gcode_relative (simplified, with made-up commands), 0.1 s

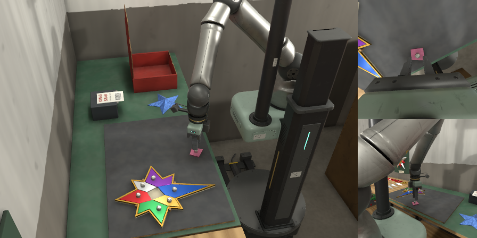R -125 421 59, 0 0 -100, 89 -46 0, 29. Base. Camera -1057 666 960, 76 -15 -63, -18 -98 1

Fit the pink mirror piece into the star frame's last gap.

G91 G1 X0.5 Y0.2 Z-7.7
